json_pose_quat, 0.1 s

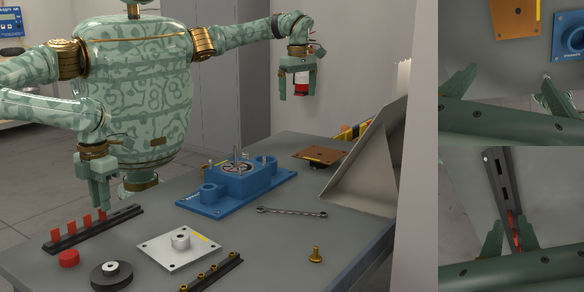R 424 -323 60, 0 0 -100, 98 18 0, 26. L 420 362 212, 0 0 -100, -17 -99 0, 103. Base. Camera 1332 -673 491, -75 58 -31, 62 78 -4
{"right": {"position": [0.424, -0.323, 0.060], "rotation": [0.000, -0.639, -0.769, 0.001], "gripper": 0.026}, "left": {"position": [0.420, 0.362, 0.212], "rotation": [0.001, -0.996, 0.084, 0.001], "gripper": 0.103}, "base": [0.000, 0.000, 0.000]}

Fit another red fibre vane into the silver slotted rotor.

{"right": {"position": [0.423, -0.323, 0.054]}, "base": [0.000, 0.000, -0.001]}
